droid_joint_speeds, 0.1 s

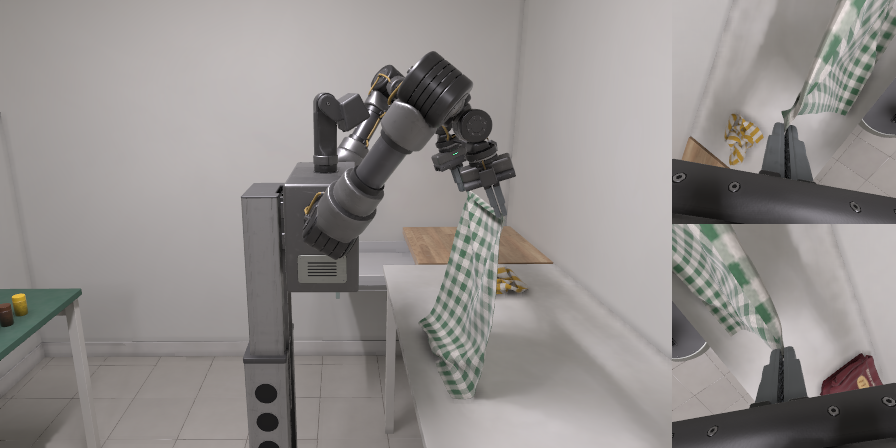R joints 149 28 -109 122 -72 28 -72, 456 -184 1328, 37 0 -93, 90 -26 36, 3. L joints 151 27 -114 125 -66 26 -68, 453 184 1312, 37 0 -93, -90 -27 -35, 2. Torso joints 820. Base. Camera 104 -1325 1609, -2 96 -26, 100 2 -1

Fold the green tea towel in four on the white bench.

[-0.32, -0.07, -0.17, -0.18, 0.09, -0.34, -0.15, 0.95, -0.33, -0.06, -0.18, -0.19, 0.08, -0.34, -0.18, 0.97, 0.007, 0.000, 0.000, 0.00]
